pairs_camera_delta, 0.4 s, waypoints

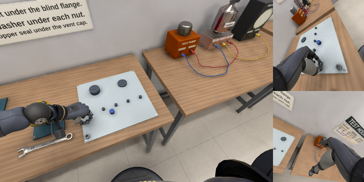R 215 -257 317, 0 61 79, -17 -78 60, 96, tips 15 -12 123, 21 106 124, 4 106 125, -13 107 122, -28 104 102. L -240 144 610, 0 61 79, -73 54 -42, 5, tips 15 -33 124, 15 -62 125, 7 -44 65, -10 -41 58, -21 -41 52. Camera 603, 0 -61 -79

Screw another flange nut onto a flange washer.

R: position x=+1 y=+0 z=+0 rotation rx=+0.0 ry=-0.1 rz=-0.1 | L: position x=-36 y=-37 z=-55 rotation rx=-0.4 ry=+9.2 rz=+12.1 grip=-5 thumb thumb_x=+1 thumb_y=-13 thumb_z=-4 index index_x=+2 index_y=+13 index_z=-5 middle middle_x=+0 middle_y=+0 middle_z=-2 ring ring_x=+0 ring_y=-1 ring_z=+0 little little_x=+0 little_y=+0 little_z=+0
